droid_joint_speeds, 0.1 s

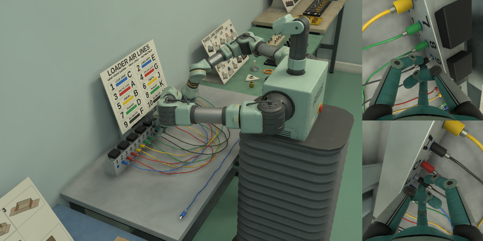R joints 91 33 -112 86 -127 67 46, 634 -202 52, 37 0 -93, -93 1 -37, 20, tips 0 29 102, 12 5 144, -11 4 144. L joints 86 17 -105 81 -138 82 58, 630 77 53, 38 6 -92, 91 13 38, 19, tips 0 -29 102, 8 -2 142, -15 -6 145. Torso joints 397. Base. Camera -312 1406 1160, 43 -72 -54, -87 -49 -5

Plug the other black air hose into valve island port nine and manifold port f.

[0.00, -0.03, 0.02, -0.12, 0.07, -0.01, -0.10, 0.97, 0.000, 0.000, 0.000, 0.000, 0.000, 0.000, 0.000, 0.000, 0.000, 0.00, -0.01, 0.02, -0.14, 0.11, -0.06, -0.21, 0.97, 0.000, 0.000, 0.000, 0.000, 0.000, 0.000, 0.000, 0.000, 0.000, 0.000, 0.000, 0.000, 0.00]
